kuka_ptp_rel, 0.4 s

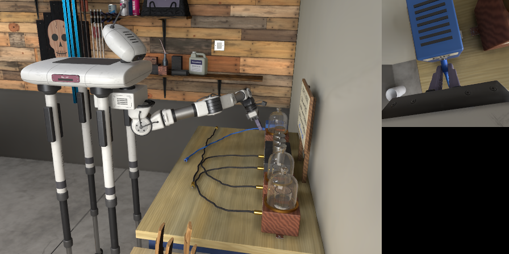R joints -14 104 -103 61 -98 78 76, 813 452 46, 46 1 -89, 0 -100 -1, 14. Torso joints 544. Base. Camera 820 -1598 728, -19 93 -32, 98 21 1

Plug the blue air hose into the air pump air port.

PTP_REL {A1 -0.12, A2 -0.34, A3 -0.31, A4 -1.21, A5 -0.56, A6 -0.75, A7 -0.80}
GRIP(0.0)
